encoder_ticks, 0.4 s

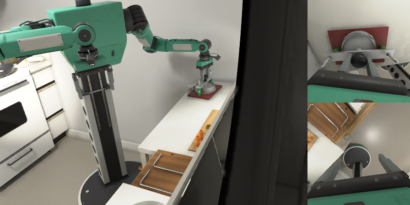R joints 98 39 -92 118 -83 90 -101, 485 -125 370, 0 0 -100, 0 -100 0, 110. L joints -52 29 58 110 55 -92 -19, 110 668 103, -1 0 -100, 22 -97 0, 40. Torso joints 795. Base. Camera 1375 -326 724, -81 39 -43, 48 87 -11
3159,2490,1003,3388,1100,3071,897,110,1455,2373,2703,3300,2677,1006,1829,40,795,0,0,2048

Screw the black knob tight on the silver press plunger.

3160,2490,1004,3387,1101,3071,897,110,1446,2379,2700,3300,2683,1014,1206,30,794,0,0,2048
